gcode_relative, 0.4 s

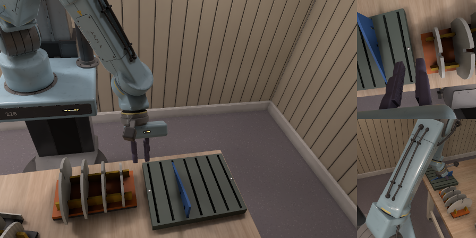R 481 323 134, 52 0 -85, 1 -100 0, 18. Camera 895 279 641, -71 24 -66, 23 97 10

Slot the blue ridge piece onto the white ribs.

G91 G1 X24.1 Y82.2 Z-27.1 A-0.1 B0.6 C0.0 S18.0
